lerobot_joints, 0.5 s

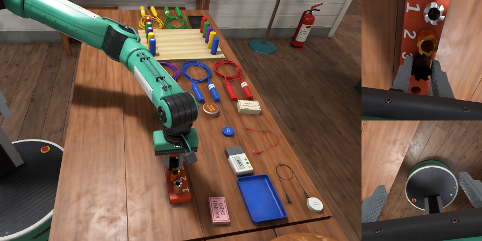R joints 109 16 -90 87 -72 96 -108, 578 3 337, 0 0 -100, 0 -100 0, 110. L joints 66 34 -57 62 63 -95 -17, 743 342 60, 0 0 -100, -61 -79 0, 27. Torso joints 615. Camera 1003 20 658, -43 55 -71, 74 67 8
{"right_j1.pos": 108.8, "right_j2.pos": 15.9, "right_j3.pos": -89.7, "right_j4.pos": 86.6, "right_j5.pos": -72.4, "right_j6.pos": 96.4, "right_j7.pos": -108.2, "right_grip.pos": 100, "left_j1.pos": 65.8, "left_j2.pos": 33.6, "left_j3.pos": -57.5, "left_j4.pos": 61.7, "left_j5.pos": 63.4, "left_j6.pos": -95.4, "left_j7.pos": -16.5, "left_grip.pos": 25, "t1.pos": 615.0}

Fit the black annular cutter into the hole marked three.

{"right_j1.pos": 108.7, "right_j2.pos": 15.8, "right_j3.pos": -89.7, "right_j4.pos": 86.5, "right_j5.pos": -72.4, "right_j6.pos": 96.4, "right_j7.pos": -108.3, "right_grip.pos": 100, "left_j1.pos": 65.4, "left_j2.pos": 33.5, "left_j3.pos": -57.5, "left_j4.pos": 61.5, "left_j5.pos": 63.2, "left_j6.pos": -94.8, "left_j7.pos": -16.6, "left_grip.pos": 0, "t1.pos": 614.9}
